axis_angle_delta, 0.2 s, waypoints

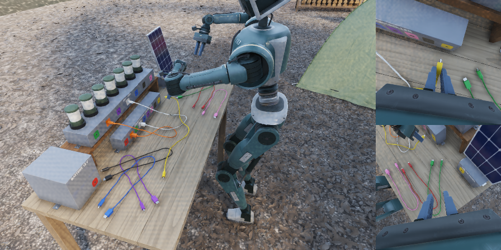R 416 -310 227, 20 43 -88, 91 -42 0, 26. L 506 6 80, 37 3 -93, 6 -100 -1, 12. Base. Camera -7 1156 813, 27 -75 -61, -95 -30 -5

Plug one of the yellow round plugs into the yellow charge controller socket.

right position: 0.0 0.0 0.0
left position: 1.0 -0.7 -2.9; rotation: -0.11 -0.13 -0.99 3.5; gripper: 0.0
base: 0.0 0.0 0.0
